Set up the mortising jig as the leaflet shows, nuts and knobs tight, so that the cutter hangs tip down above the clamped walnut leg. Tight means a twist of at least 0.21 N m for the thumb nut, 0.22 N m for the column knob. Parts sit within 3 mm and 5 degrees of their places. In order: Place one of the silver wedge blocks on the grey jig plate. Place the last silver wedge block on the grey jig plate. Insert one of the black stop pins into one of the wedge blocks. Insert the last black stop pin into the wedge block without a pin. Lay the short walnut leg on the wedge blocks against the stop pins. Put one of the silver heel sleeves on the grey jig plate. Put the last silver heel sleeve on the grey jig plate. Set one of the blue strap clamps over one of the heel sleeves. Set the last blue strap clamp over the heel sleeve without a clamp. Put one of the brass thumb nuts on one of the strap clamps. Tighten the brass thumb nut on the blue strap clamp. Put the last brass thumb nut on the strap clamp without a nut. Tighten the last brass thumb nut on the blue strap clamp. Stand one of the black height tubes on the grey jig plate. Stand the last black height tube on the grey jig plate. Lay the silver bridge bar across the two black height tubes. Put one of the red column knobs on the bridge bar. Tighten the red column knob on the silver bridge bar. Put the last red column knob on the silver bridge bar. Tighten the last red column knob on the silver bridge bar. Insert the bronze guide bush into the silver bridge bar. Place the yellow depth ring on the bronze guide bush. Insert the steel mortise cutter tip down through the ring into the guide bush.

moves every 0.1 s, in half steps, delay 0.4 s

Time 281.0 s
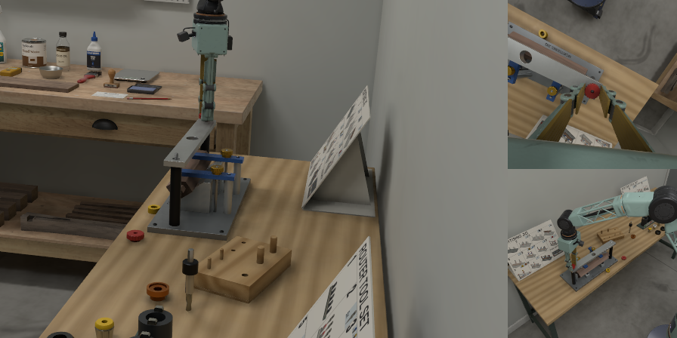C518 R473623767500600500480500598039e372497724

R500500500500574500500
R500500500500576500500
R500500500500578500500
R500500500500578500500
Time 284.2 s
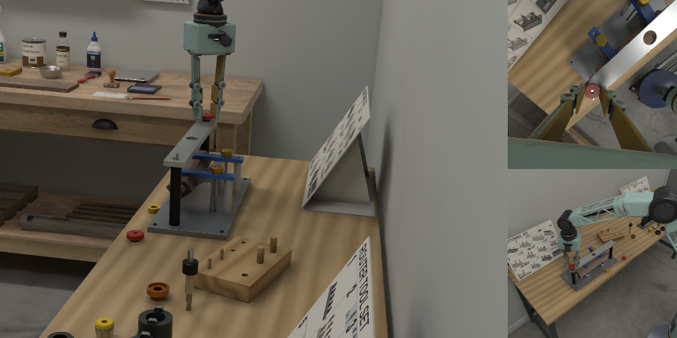C518 R474624767500600500411500454038e372497724

R499500502500578500500
R499500502501578498500
R499500502501576498500
R499500502500564500500
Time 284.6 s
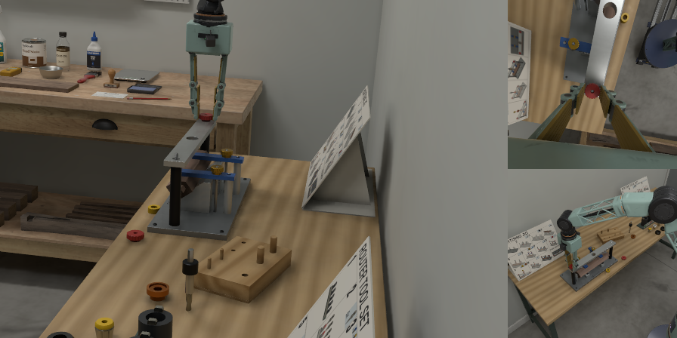C518 R473624767500600500401500513038e372497724

R499500502500548500500
R499500502500526500500
hold
hold
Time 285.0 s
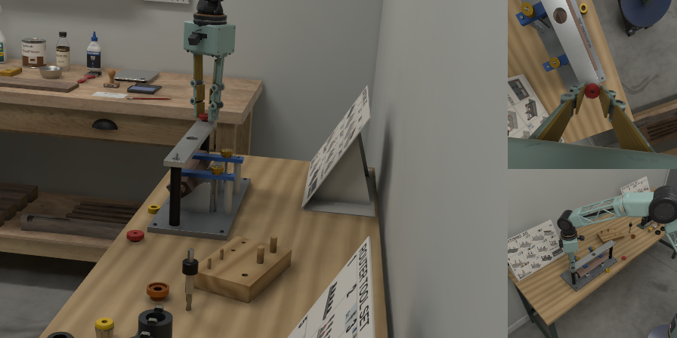C518 R473624767500600500426500567038e372497724

R499500502500500500515
R499500502500500500510
hold
hold
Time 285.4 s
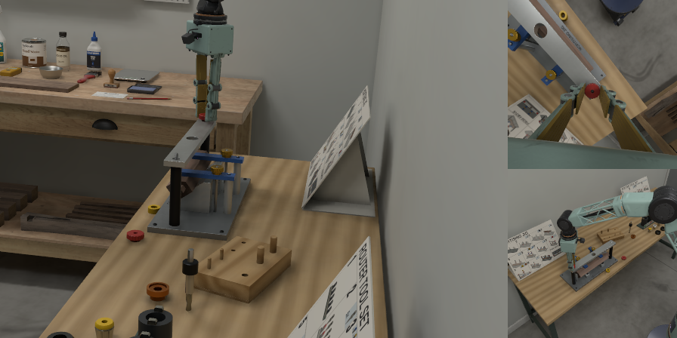C518 R473624767500600499443501582038e372497724

R500500500500496500500
R501500498500480500500
R501500498500460500500
R500500500500440500500
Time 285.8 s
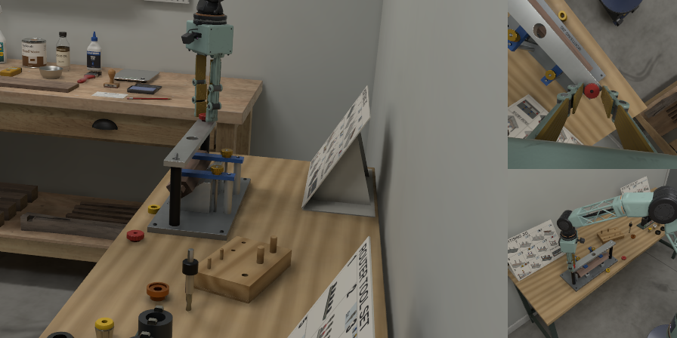C518 R473624767500600499444500583049e372497724

R500500500500426500500
R500500500500422500500
R500500500500420500500
R500500500500420500500
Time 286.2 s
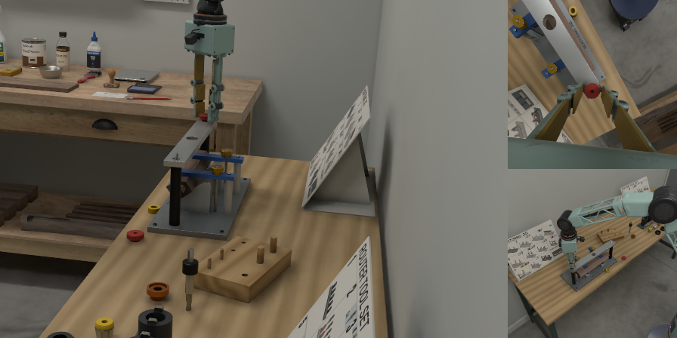C518 R473624767500600499427500568049e372497724

R500500500500420500500
R500500500500420500500
R500500500500420500500
R500500500499420502500
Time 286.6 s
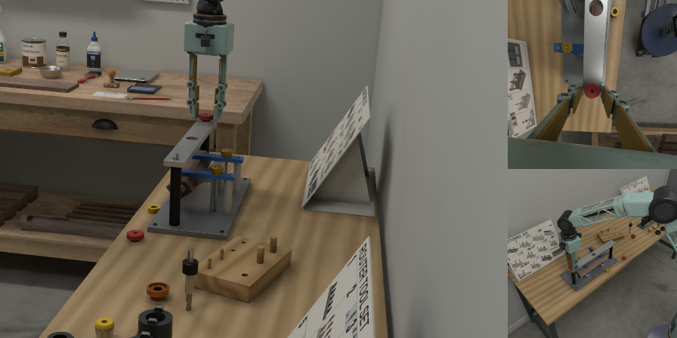C518 R473624767500600500402500522049e372497724

R500500500499420502500
R500500500500420500500
R500500500500420500500
R500500500500420500500
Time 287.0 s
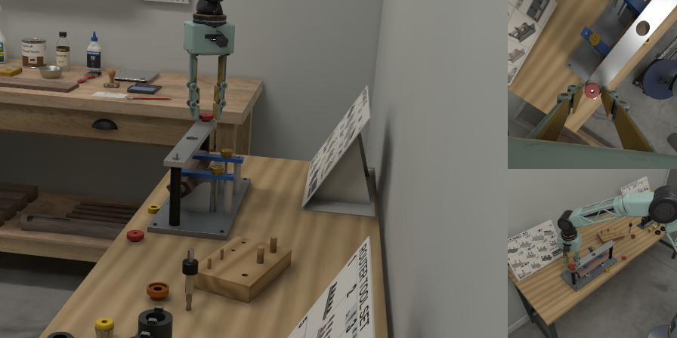C518 R473624767501600500408501460049e372497724

R500500500500420500500
R500498500500420500500
R500500500500420500500
R500502500500422500500
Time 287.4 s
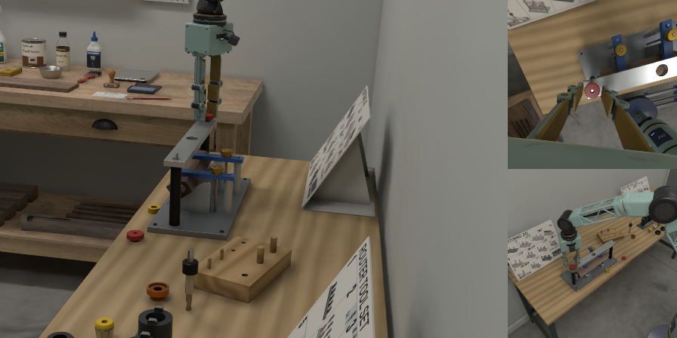C518 R473624767500600500456500410049e372497724

R500500500500422500500
R500500500500422500500
R500500500500432500500
R500500500500448500460
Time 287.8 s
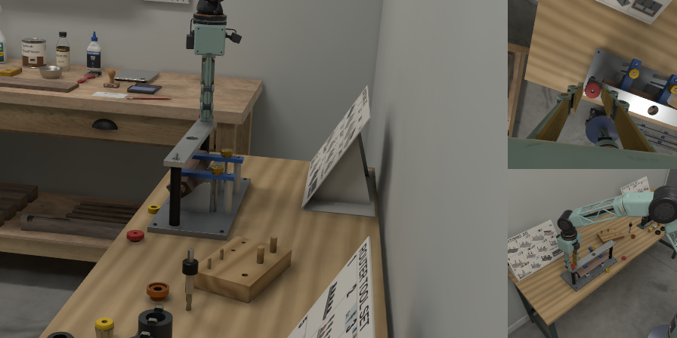C518 R473624767500600500516500401049e372497724

R500500500500472500460
R500500500500490500460
R499500502500500500490
R499500502498502499490
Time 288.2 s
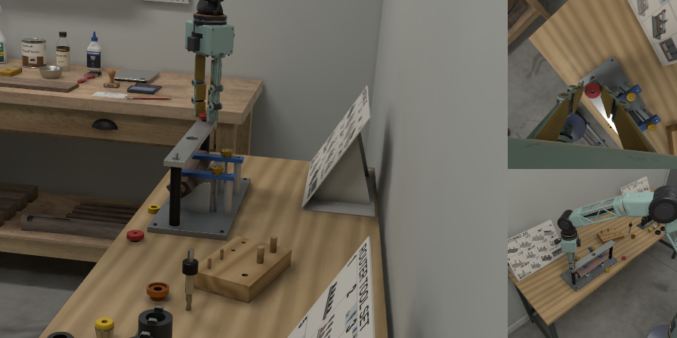C518 R473624767500600500566500425049e372497724

R499500502500516500490
R499500502500536500500
R499500502500558500500
R499500502500572500500
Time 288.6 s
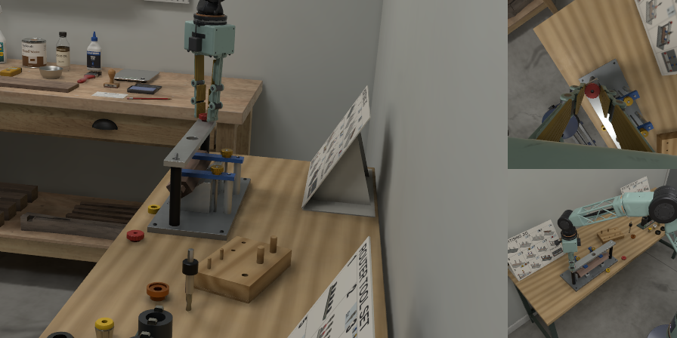C518 R473624767500600500572500430039e372497723

R499500502500578500500
R499500502500578500500
R500500500500580500500
R500500500500580500500
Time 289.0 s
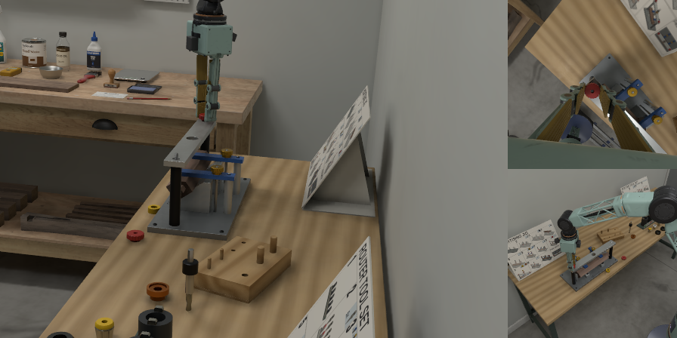C518 R473624767500600500545500411039e372497724

R500500500500580500500
R499500502500578500500
R499500502500578500500
R500500500500578500500
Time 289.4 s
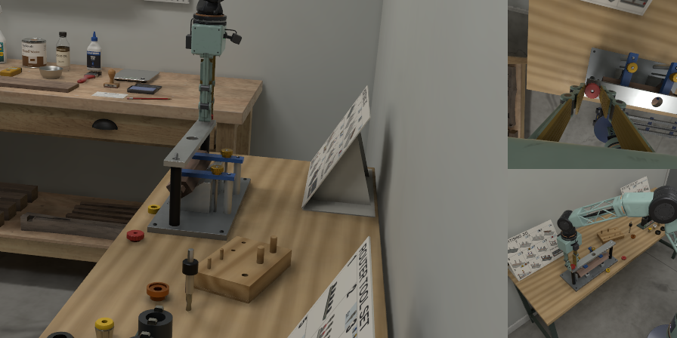C518 R473624767500600500486500401039e372497724

R500500500502578501500
R500500500503578500500
R500500500501576498500
R499500502500566500500
